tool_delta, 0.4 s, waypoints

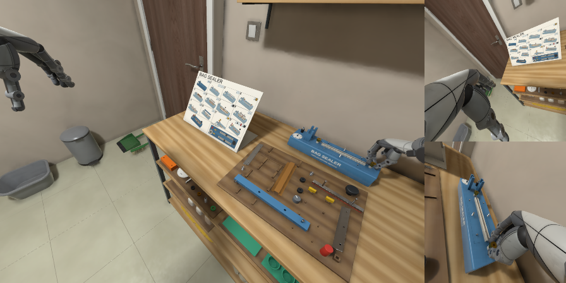R 634 485 441, 0 100 2, 0 -2 100, 8, tips 16 36 134, 26 62 135, 6 60 134, -11 45 62. L -374 156 357, 0 100 0, -6 0 -100, 104, tips 9 10 133, 25 -112 135, 6 -113 135, -11 -113 131. Base. Camera 570, 0 65 76, 100 0 0

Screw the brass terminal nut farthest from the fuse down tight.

R501500500499497582492t500507498i499494498m500496498r500501499 L500500500500500500500 B500500500
